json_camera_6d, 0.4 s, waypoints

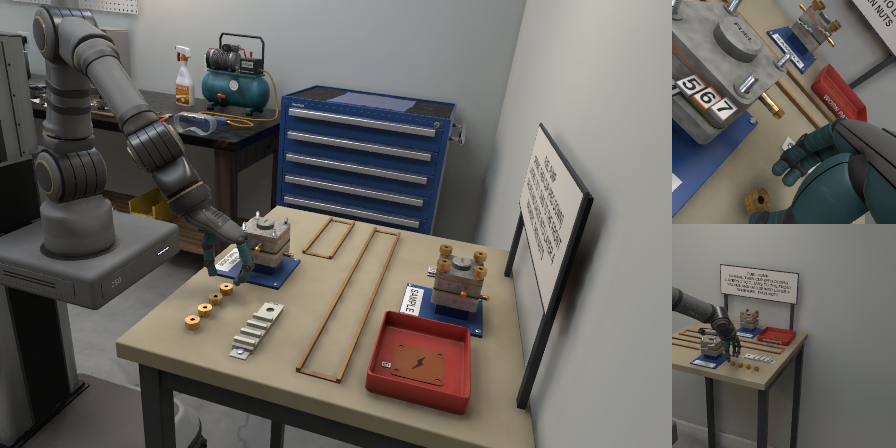R -174 77 756, -9 92 39, 96 19 -22, 33, tips 13 16 105, 18 62 105, 4 62 105. Base. Camera 420, 9 -92 -39
{"arm": {"position": [-0.174, 0.077, 0.756], "rotation": [0.272, -0.354, 0.895, 0.958, 0.189, -0.216], "gripper": 0.033, "thumb": [0.013, 0.016, 0.105], "index": [0.018, 0.062, 0.105], "middle": [0.004, 0.062, 0.105]}, "base": [0.000, 0.000, 0.000]}

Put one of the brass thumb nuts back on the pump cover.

{"arm": {"position": [-0.175, 0.097, 0.764], "rotation": [0.272, -0.354, 0.895, 0.958, 0.189, -0.216], "gripper": 0.018, "thumb": [0.013, 0.023, 0.105], "index": [0.018, 0.054, 0.105], "middle": [0.004, 0.054, 0.106]}, "base": [0.000, 0.000, 0.000]}
